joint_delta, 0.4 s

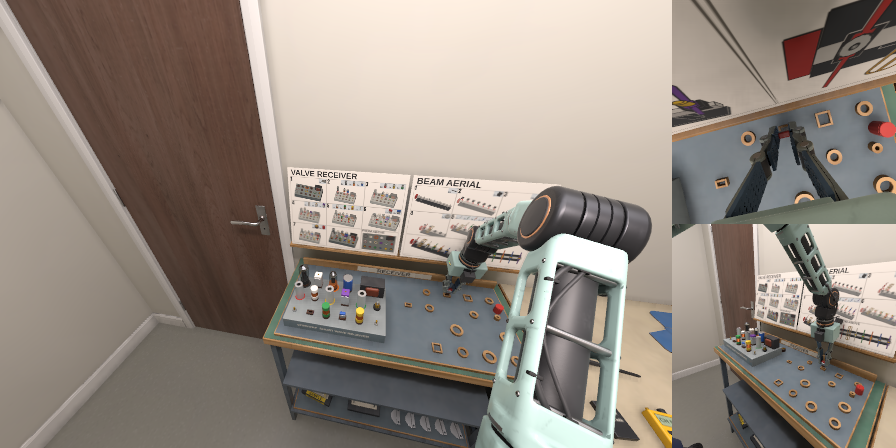R joints 23 48 9 86 -5 33 -13, 639 -160 63, 24 0 -97, 0 -100 0, 18. Torso joints 377. Base. Camera 8 151 713, 82 15 -55, 18 -98 0

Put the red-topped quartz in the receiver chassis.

R489395504591508512520491 B500500500
